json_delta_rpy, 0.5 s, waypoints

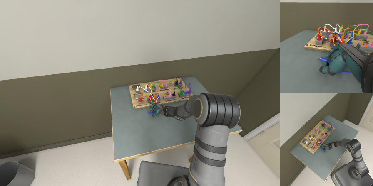R 476 163 13, -13 67 -73, 98 20 1, 9, tips 14 25 89, 15 55 91, 5 37 62. Base. Camera 20 171 654, 69 10 -71, 15 -99 0

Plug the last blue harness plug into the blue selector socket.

{"arm": {"position": {"x": 0.0, "y": 1.8, "z": -3.7}, "rotation": {"roll": 1.7, "pitch": 0.6, "yaw": -0.2}, "grip": 0.15, "thumb": {"thumb_x": -0.3, "thumb_y": -2.5, "thumb_z": 0.6}, "index": {"index_x": -0.7, "index_y": 1.7, "index_z": 0.4}, "middle": {"middle_x": 0.0, "middle_y": 0.0, "middle_z": 0.2}}, "base": {"forward": 0.3, "left": -0.3, "turn_left": 0.0}}
